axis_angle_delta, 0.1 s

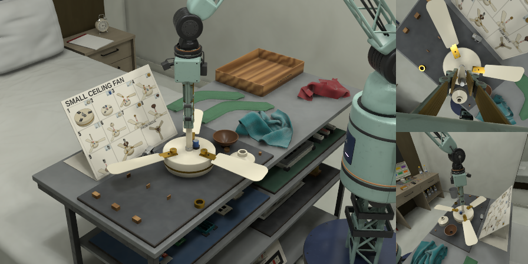R 735 157 1007, 0 0 -100, -1 -100 0, 30. Base. Camera 627 1719 1885, 4 -86 -51, -100 -5 0

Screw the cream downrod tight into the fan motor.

rotation: 0.00 0.00 1.00 19.5
base: 0.0 0.0 0.0
